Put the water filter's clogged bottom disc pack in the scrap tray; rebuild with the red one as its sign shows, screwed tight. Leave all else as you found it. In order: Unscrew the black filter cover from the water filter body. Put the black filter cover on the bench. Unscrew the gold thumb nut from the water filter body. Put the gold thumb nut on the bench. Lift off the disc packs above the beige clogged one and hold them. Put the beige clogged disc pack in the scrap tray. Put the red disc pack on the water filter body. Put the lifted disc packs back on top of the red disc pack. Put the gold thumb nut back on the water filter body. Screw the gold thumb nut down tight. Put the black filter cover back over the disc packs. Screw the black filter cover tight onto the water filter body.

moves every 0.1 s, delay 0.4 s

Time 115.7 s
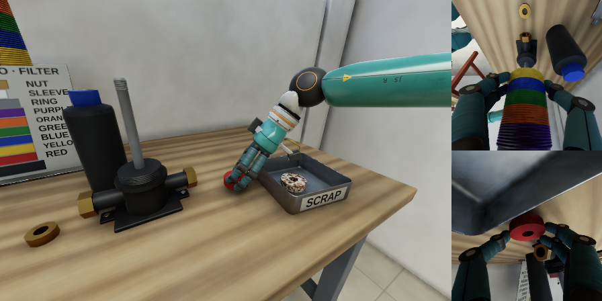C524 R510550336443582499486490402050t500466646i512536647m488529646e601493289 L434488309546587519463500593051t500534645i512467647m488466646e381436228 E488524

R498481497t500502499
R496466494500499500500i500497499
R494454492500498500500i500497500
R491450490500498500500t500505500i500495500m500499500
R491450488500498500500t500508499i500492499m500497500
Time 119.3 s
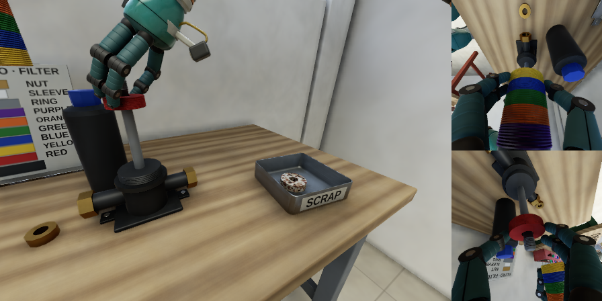C524 R464507321443582494495489401051t500465646i512536647m488531646e568472301 L434488309546587519463500593051t500534645i512467647m488466646e381436228 E488524

R500528500
R501522500
R500515500
R500510500
R500506500
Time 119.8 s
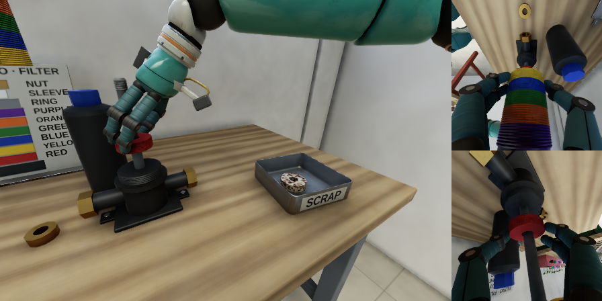C524 R464524321443582494495489401051t500465646i512536647m488531646e568482300 L434488309546587519463500593051t500534645i512467647m488466646e381436228 E488524

Rt500501500i500499500
Rt500499500i500501500m500501500
Rt500498500i500502500m500503500
Rt500496500i500504500m500504500
Rt500495500i500505500m500505500
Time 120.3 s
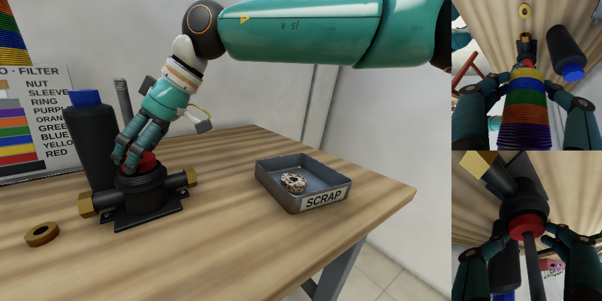C524 R464531321443582494495489401051t500465646i512536647m488531646e568484299 L434488309546587519463499593051t500534645i512467647m488466646e381436228 E488524

Rt500492500i500507500m500510500
Rt500494500i500504500
hold
hold
hold
hold
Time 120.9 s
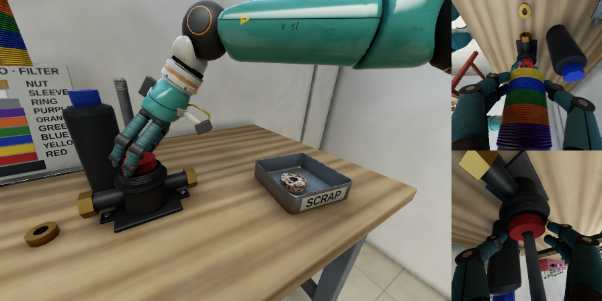C524 R464531321443582494495489401067t500457646i512543647m488540646e568484299 L434488309546587519463500593051t500534645i512467647m488466646e381436228 E488524

R508498500
R517496499
R527493498 L504499501
R534489498e533491498 L508499503
R542487499 L515499506
R547486498 L522500509
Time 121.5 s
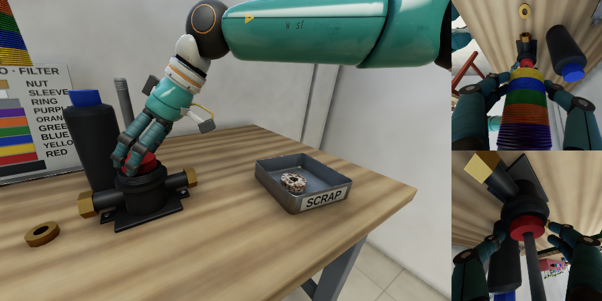C524 R468530320443582494495489401070t500456646i512543647m488543646e572484299 L434488309546587519463500593051t500534645i512467647m488466646e381436228 E488524

R548486497 L528500512
R545486498 L532499513
R534490499 L533500513
R522493499 L532500513
R510497499 L528500512e517495519
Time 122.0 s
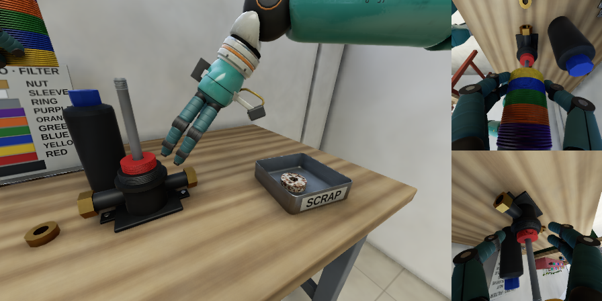C524 R491523319443582494495490401070t500456646i512543647m488543646e594479295 L443488313546587519463500593051t500534645i512467647m488466646e384435235 E488524

L524500510
L517499507
R500501500 L509501504
L504499502
hold
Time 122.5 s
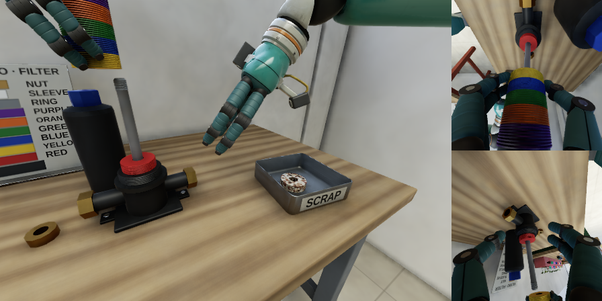C524 R501520319443582494495490401070t500456646i512543647m488543646e603477291 L460488319546587519463500593051t500534645i512467647m488466646e393434245 E488524

hold
hold
L499503500
L498506500
L499507500
L500507500
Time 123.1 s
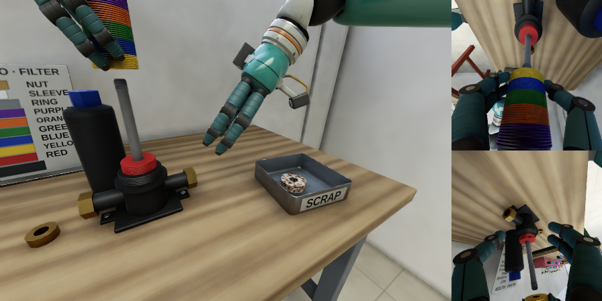C524 R501520319443582494495489401070t500456646i512543647m488543646e603477292 L463489320546587519463500593051t500534645i512467647m488466646e395434247 E488524

L500507500
L500507500
L500511499
L500516500
L500519500
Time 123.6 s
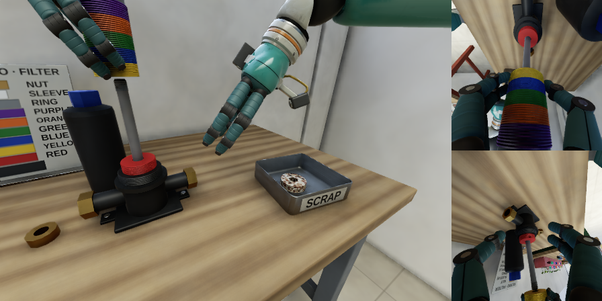C524 R501520319443582494495489401070t500456646i512543647m488543646e603477292 L462492321546587519463500593051t500534645i512467647m488466646e394435248 E488524

L500520500
L499521499
L499521500
L500522500
L500522500
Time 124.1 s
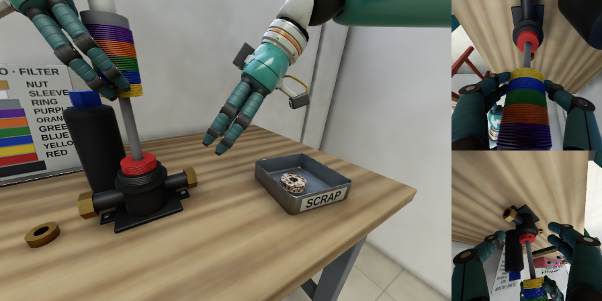C524 R501520319443582494495489401070t500456646i512543647m488543646e603477292 L462501321546587519463500593051t500534645i512467647m488466646e394439249 E488524

L500522499
L500522499
L500522500e501507505
L499521500e502506505
L500517500
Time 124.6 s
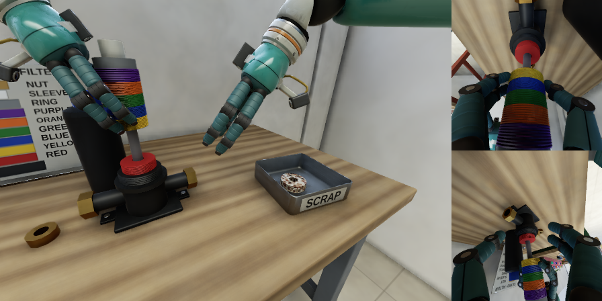C524 R501520319443582494495489401070t500456646i512543647m488543646e603477292 L462513321546587519463500593051t500534645i512467647m488466646e393445251 E488524

R500498500501500500500 L500511500
L499509499
L500506500t500486496i500510498m500511498
Lt500495499i500504499m500504499
Lt500501500i500499500m500499500
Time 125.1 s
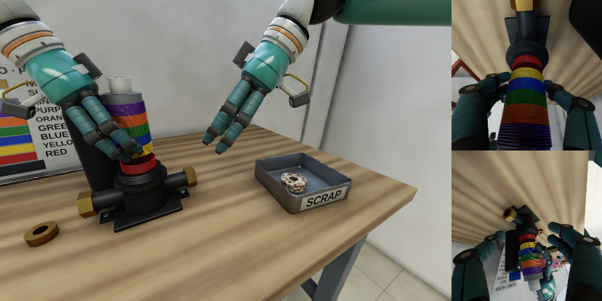C524 R501519319443582494495489401070t500456646i512543647m488543646e603476292 L462524321546587519463500593051t500534645i512467647m488466646e394448253 E488524

Lt500502500i500498500m500498500
Lt500503500i500497500m500497500
Lt500504500i500496500m500496500
Lt500509500i500491500m500491500
Lt500507500m500493500
Li500495500
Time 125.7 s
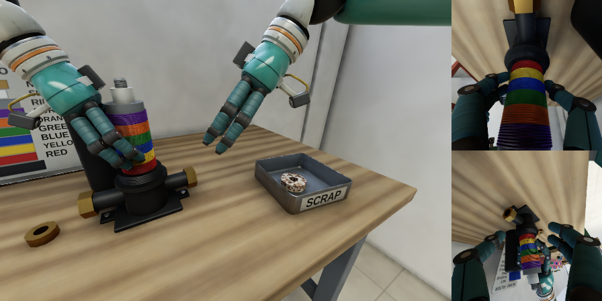C524 R501519319443582494495490401070t500456646i512543647m488543646e603477292 L462526321546587519463500593056t500537645i512465647m488464646e394449253 E488524

hold
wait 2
L493500497
L485499494
L477499490499499501500
L473499487499498503500t500496500i500504500m500504500
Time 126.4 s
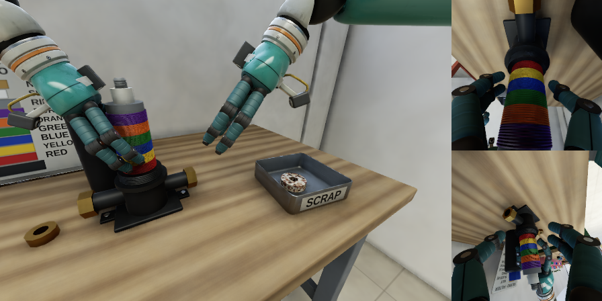C524 R501519319443582494495490401070t500456646i512543647m488543646e603477292 L462526321546587519463500593071t500545645i512457647m488456646e394449253 E488524

L474502486497495506500t500495500i500505500m500505500
R500500500 L477504487496492508500t500495500i500505500m500505500
L479505487495491510500t500495500i500505500m500505500
L478506487493490511500t500496500
L477507487493489511500
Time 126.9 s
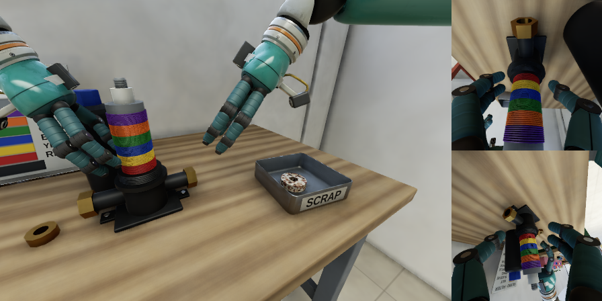C524 R501519319443582494495490401070t500456646i512543647m488543646e603477292 L452526316543588519460499592068t500543645i512458647m488458646e388447246 E488524

L478508487493490511500t500494499i500505499m500505499
L479512488492490511500t500499500i500501500m500501500
L481518489492490510500t500501500
L483524491492490510500e510501513
L485528492492490509500i500499500e512505516
